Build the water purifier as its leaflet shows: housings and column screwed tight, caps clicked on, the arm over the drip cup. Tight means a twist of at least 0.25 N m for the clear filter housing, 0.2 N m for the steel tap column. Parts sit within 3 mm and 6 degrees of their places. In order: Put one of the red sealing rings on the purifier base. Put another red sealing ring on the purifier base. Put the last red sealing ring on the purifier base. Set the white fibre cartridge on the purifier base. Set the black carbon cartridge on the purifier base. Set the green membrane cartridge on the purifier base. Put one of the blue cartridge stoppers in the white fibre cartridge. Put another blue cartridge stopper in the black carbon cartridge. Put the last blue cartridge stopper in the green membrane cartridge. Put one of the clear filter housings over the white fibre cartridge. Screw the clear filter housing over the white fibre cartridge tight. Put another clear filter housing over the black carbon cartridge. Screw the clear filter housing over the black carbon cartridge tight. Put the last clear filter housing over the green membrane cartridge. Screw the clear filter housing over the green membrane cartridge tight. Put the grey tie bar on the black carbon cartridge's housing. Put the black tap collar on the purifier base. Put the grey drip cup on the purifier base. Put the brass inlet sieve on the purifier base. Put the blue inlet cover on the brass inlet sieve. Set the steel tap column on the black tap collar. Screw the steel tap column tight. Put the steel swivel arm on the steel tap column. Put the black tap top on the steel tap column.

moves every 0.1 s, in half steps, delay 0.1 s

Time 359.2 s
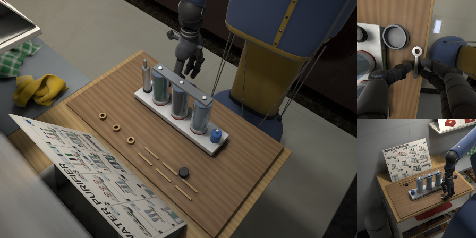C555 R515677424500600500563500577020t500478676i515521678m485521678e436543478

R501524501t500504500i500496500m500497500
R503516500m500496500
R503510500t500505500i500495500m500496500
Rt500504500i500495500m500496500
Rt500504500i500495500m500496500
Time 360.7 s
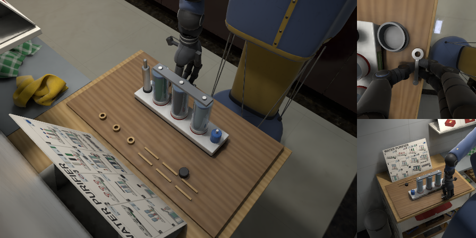C555 R514680423500600500562501578006t500485676i515514678m485514678e436544477

R483408497500470500500
R469392498500450500500
R456388497501432501500e502448596
R449390495501424501500e506452592
R450394494501424501500e510458585
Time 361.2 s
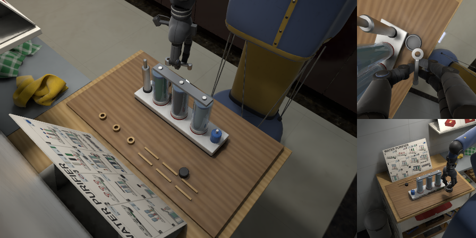C555 R505653423500600499517501598006t500485676i515514678m485514677e437529499

R450404494501426501500e510466573
R450418494501426501500e508476561
R449430495501424501500e506482551
R449460495501424501500e502494538
R450490497501424501500e495508526
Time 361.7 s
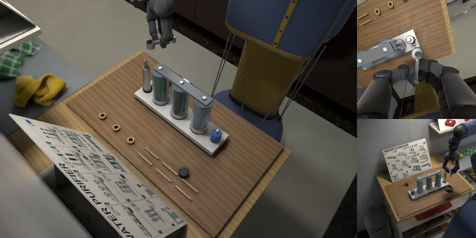C555 R490633421500600500449500586006t500485676i515514678m485514677e440522515

R462508496500440503500e490514513
R479512496500466503500e492512506
R494510500500484503500e494510500
R501508501e494510500
R503506500e494506503
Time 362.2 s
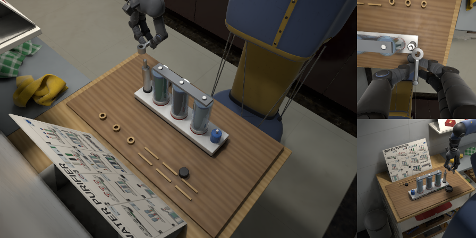C555 R484636421500600500425500566006t500485676i515514678m485514677e438525516

R503504500
hold
R504498501
hold
hold
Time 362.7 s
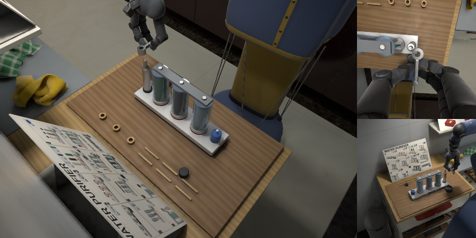C555 R484637421499600500425500566006t500485676i515514678m485514677e438525516

R503498500
R506498497
R507498493
R508498491
R508498491
R507498493501498501500
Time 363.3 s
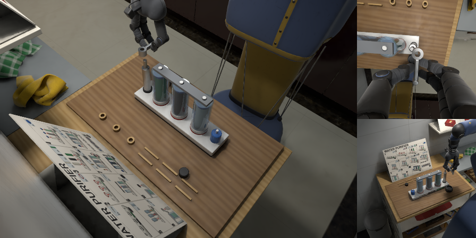C555 R485638419499600500425499566006t500485676i515514678m485514677e439524513

R507498493
R508498491
R508500491
R508500491501500501500
R507498490
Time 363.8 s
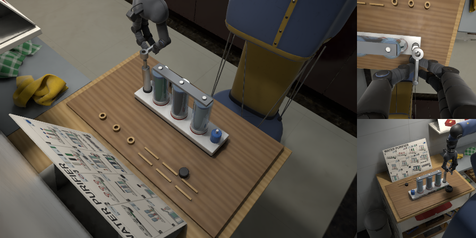C555 R486638417498600501424498566006t500485676i515514678m485514677e440523509

R506500494
R504502499
R504504501
R503506500
R503506500
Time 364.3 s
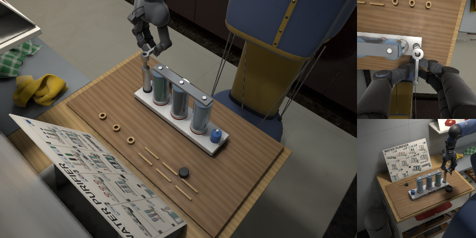C555 R487640416498600501424498565006t500485676i515514678m485514677e439524507

R503506500
R503506500
R503506500
R503506500
R504506501
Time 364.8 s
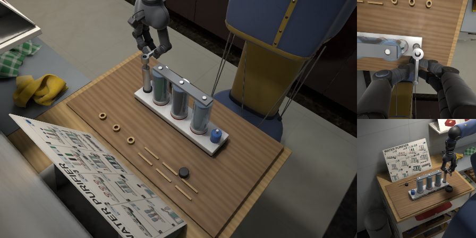C555 R487642416498600501425498566006t500485676i515514678m485514677e439525507

R504506501
R503506500
R503506500
R503504500
R503504500e499502501
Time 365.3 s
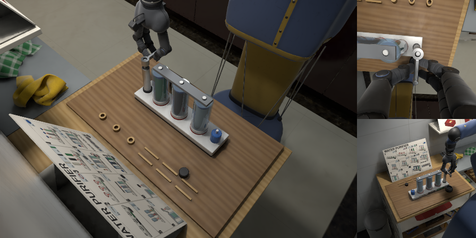C555 R487644416498600501425498566006t500485676i515514678m485514677e438527506

R503506500
R503506500
R503506500
R504506501
R504506501
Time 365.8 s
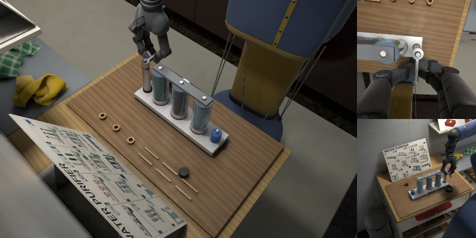C555 R487647416498600501425498566006t500485676i515514678m485514677e438527505

R503506500
R503506500
hold
R503496500
hold
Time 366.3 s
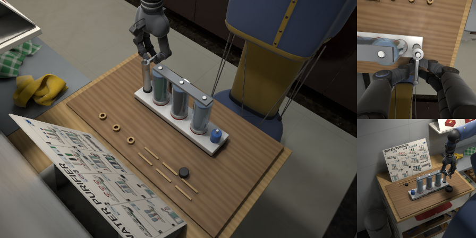C555 R487648416498600501425498566006t500485676i515514678m485514677e437528505

hold
hold
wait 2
Rt500514494i500487495m500488495
Rt500503499i500497499m500497499
Rt500499500i500501500m500501500
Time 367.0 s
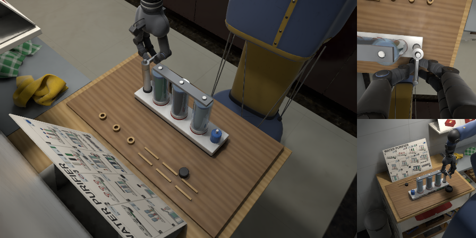C555 R487648416498600501425498566007t500485676i515514678m485514678e437528505

Rt500498500i500502500m500502500
Rt500497500i500503500m500503500
Rt500495500i500506500m500505500
Rt500493500i500507500m500506500
Rt500495500i500505500
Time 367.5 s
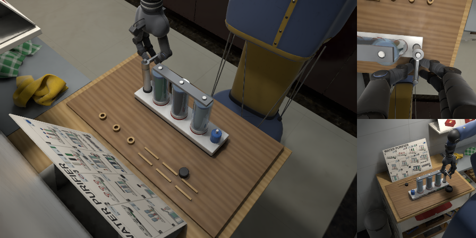C555 R487648416498600501424498566018t500479676i515520678m485519678e437528505

hold
hold
Rm500501500
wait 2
R504488501t500494500i500506500m500506500
R503476500t500493500i500507500m500507500
R504454496500502500500
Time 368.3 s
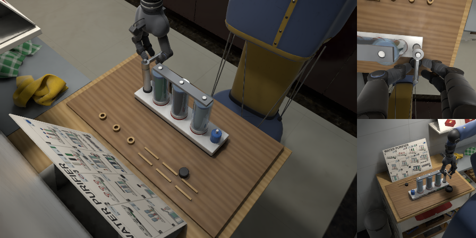C555 R487647416498600501424498565029t500474676i515525678m485525678e438527505

R505436489500506500500
R512438464500520500500e522468483
R523454436500534500500
R531474410500546500500
R534490396501556499500
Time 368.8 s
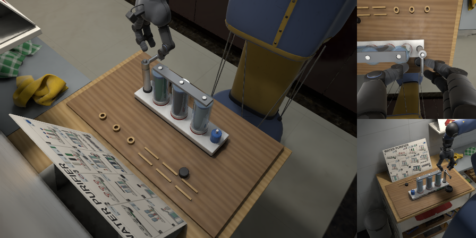C555 R490633406499600501438498579037t500469676i515529678m485529678e444520496

R535498392500560500500e527502395
R536498393499560501500e529504400
R538498392497560500500e529512403
R538504392497560500500e529520403
R536524390497560500500e528532399
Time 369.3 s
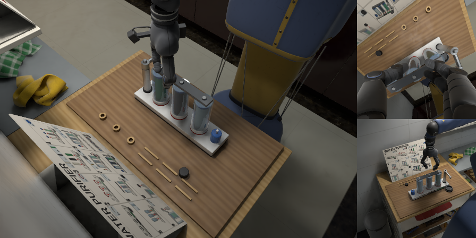C555 R499633376500600502490498599037t500469676i515529678m485529678e453521467

R536550390496560501500e526548395
R535580392496560501500e524568389
R535602392496560501500e525584388
R534612399496558501500
R531612408497554503500
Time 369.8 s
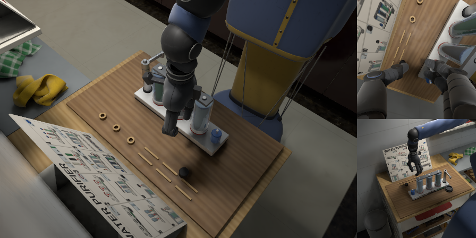C555 R508653346501600502545498589038t500469676i515529678m485529678e462539436

R523604433497538503500
R515590459496524501500
R507556484e500542480
R503526497
R500508503
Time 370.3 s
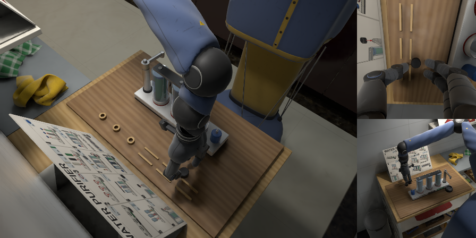C555 R512675333500600501567499574038t500469676i515529678m485529678e465553424

R501504501
R503500500500500500500
hold
hold
hold
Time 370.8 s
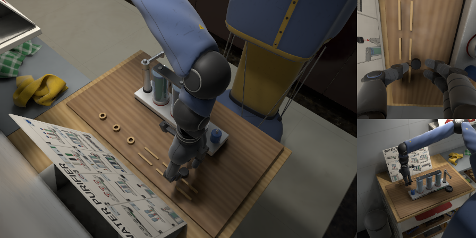C555 R512676333500600500567500575038t500469676i515529678m485529678e465554424

R501506499
R500518497499502501500
R500522497
R503520497t500504500i500496500m500496500
R501514499t500505500i500495500m500495500
R503510500i500495500
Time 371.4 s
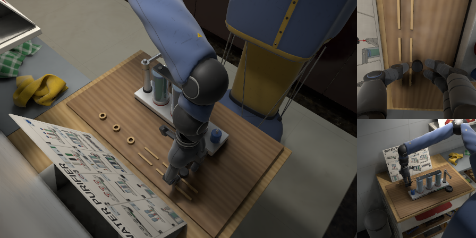C555 R512681332500600500567500574034t500471676i515528678m485528678e465557423

R501504501t500505500i500495500m500495500
Rt500505500i500495500m500495500
Ri500495500m500495500
Rt500499500i500495500m500495500
Ri500499500m500495500
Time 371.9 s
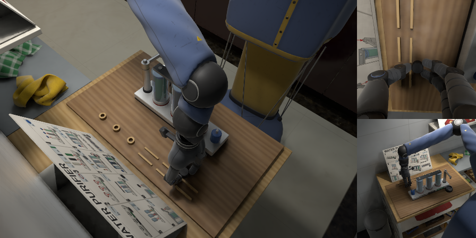C555 R512682332500600500567500574022t500476677i515522678m485521678e465558423

Rt500501500m500499500
Rt500511497i500494498m500495498
Rt500520492i500487495m500489495
R503500500t500525489i500482493m500483493
R504490501t500523490i500482493
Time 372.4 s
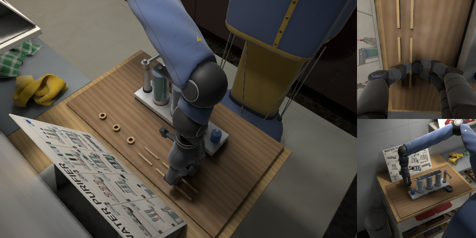C555 R512682332500600500567500574018t500479676i515520678m485519678e465558423

R501476504m500483493
R495442517
R489410534t500521491e482448541
R477386564e467428571
R463376593e455424598
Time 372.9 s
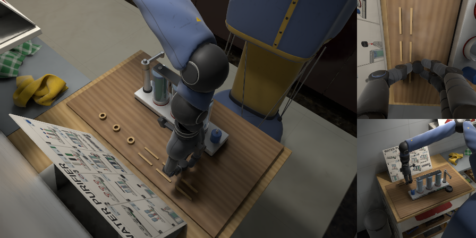C555 R510668337500600499567501574017t500480675i515520677m485519677e460546433

R457372608e451426614
R457376614e454432620
R457390614e458442621
R455410612504498499500e461458621
R454444614e458480615
